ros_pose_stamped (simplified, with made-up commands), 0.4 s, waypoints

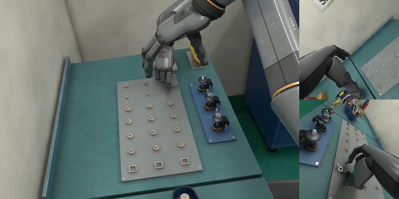R 518 -268 30, 0 1 -100, 23 97 1, 14, tips 18 25 108, 26 67 109, 6 44 75, -13 40 67. L 497 92 369, 0 0 -100, -100 0 0, 96, tips 17 13 122, 29 -106 123, 6 -107 125, -18 -107 121. Camera 516 642 753, 7 -75 -66, -100 -1 -8
right_pose: {position: {x: 0.5184, y: -0.2684, z: 0.0295}, orientation: {x: 0.114, y: 0.993, z: 0.007, w: 0.000}}
right_gripper: {position: 0.0137}
right_thumb: {thumb_x: 0.0177, thumb_y: 0.0252, thumb_z: 0.1079}
right_index: {index_x: 0.0258, index_y: 0.0670, index_z: 0.1092}
right_middle: {middle_x: 0.0056, middle_y: 0.0439, middle_z: 0.0748}
right_ring: {ring_x: -0.0131, ring_y: 0.0402, ring_z: 0.0666}
left_pose: {position: {x: 0.4974, y: 0.0919, z: 0.3686}, orientation: {x: 0.707, y: -0.707, z: 0.000, w: 0.000}}
left_gripper: {position: 0.0960}
left_thumb: {thumb_x: 0.0169, thumb_y: 0.0127, thumb_z: 0.1220}
left_index: {index_x: 0.0291, index_y: -0.1060, index_z: 0.1235}
left_middle: {middle_x: 0.0056, middle_y: -0.1069, middle_z: 0.1246}
left_ring: {ring_x: -0.0180, ring_y: -0.1070, ring_z: 0.1210}

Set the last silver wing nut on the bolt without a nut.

right_pose: {position: {x: 0.5041, y: -0.2684, z: 0.0061}, orientation: {x: 0.108, y: 0.994, z: 0.006, w: 0.000}}
right_gripper: {position: 0.0138}
right_thumb: {thumb_x: 0.0178, thumb_y: 0.0252, thumb_z: 0.1079}
right_index: {index_x: 0.0260, index_y: 0.0670, index_z: 0.1091}
right_middle: {middle_x: 0.0056, middle_y: 0.0439, middle_z: 0.0749}
right_ring: {ring_x: -0.0132, ring_y: 0.0401, ring_z: 0.0662}
left_pose: {position: {x: 0.4971, y: 0.0917, z: 0.3688}, orientation: {x: 0.707, y: -0.707, z: 0.000, w: 0.000}}
